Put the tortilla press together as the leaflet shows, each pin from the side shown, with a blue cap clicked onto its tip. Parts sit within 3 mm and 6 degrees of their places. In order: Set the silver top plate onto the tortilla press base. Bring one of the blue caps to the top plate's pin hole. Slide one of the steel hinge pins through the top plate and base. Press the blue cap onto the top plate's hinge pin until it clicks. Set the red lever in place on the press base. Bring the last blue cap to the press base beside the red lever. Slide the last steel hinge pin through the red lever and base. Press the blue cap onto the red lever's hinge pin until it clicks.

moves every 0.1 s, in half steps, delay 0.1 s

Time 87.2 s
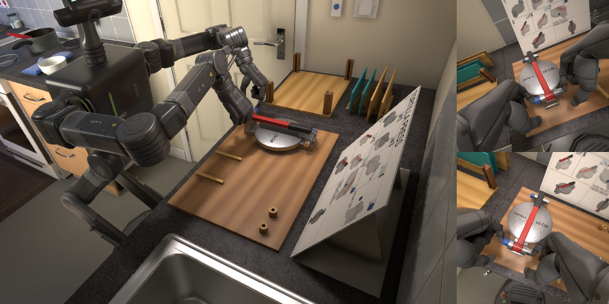C539 R496640466485588545577539450016t515526624i514569626m506543574r490540566l478539560e443602389 L506641485475594477413488547016t515475625i514430625m507457574r490460566l478461559e478613581

R494498498i502499500 L499498502
R491498493 L501498506
R490498490 L501498508
R490498487 L501498508
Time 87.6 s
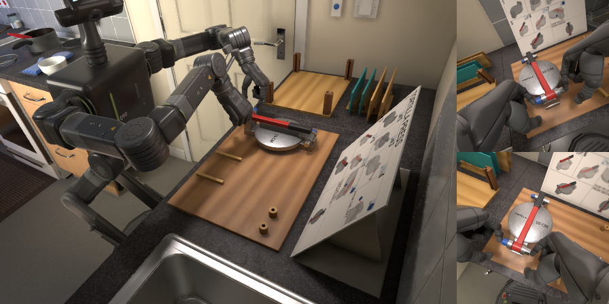C539 R495640465486587547579539452016t515526624i516569626m506543574r490540566l478539560e442603387 L507641486473593477414488550014t515475625i516434625m507457574r490460566l478461559e477614583

R490498487i499499500 L502496507i499499500
R492498491 L502496504i499498500
hold
R497498498 L497498500
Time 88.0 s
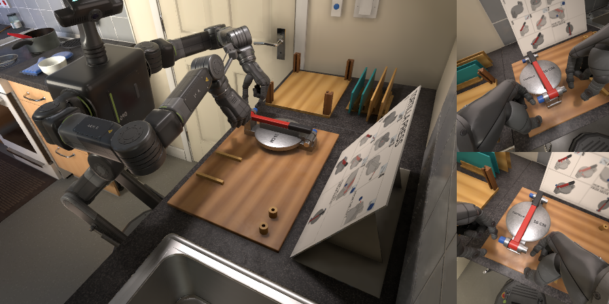C539 R494640463486587548579539453016t515526624i516568626m506543574r490540566l478539560e441603384 L508641488473593476415488550015t515475625i515433625m507457574r490460566l478461559e476614584

hold
hold
R489482489t500495500i500505499e493484492 L501482511t500505500i500494500
R480466474t500489500i500511499 L506466528t500511500i500489500
R463440453 L509440553i500489500
